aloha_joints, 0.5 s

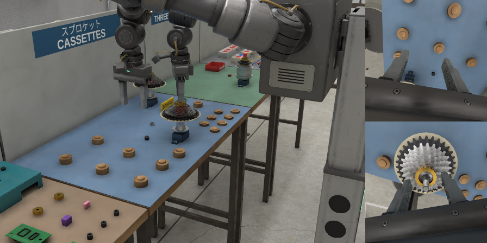R joints 102 -2 -108 96 -70 10 154, 468 8 171, 0 0 -100, 56 -83 0, 53. L joints 116 32 -124 111 -64 14 76, 499 253 217, 0 0 -100, 100 0 0, 60. Torso joints 826. Base. Camera -190 1253 648, 43 -82 -38, -89 -46 0
[2.020, 0.557, -2.157, 1.941, -1.125, 0.238, 1.320, 0.55, 1.775, -0.039, -1.891, 1.674, -1.224, 0.169, 2.685, 0.49, 0.826, 0.000, 0.000, 0.000]

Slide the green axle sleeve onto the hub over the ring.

[2.021, 0.556, -2.156, 1.939, -1.126, 0.240, 1.319, 0.55, 1.950, 0.131, -1.957, 1.745, -1.176, 0.310, 2.443, 0.49, 0.825, 0.000, 0.000, 0.000]
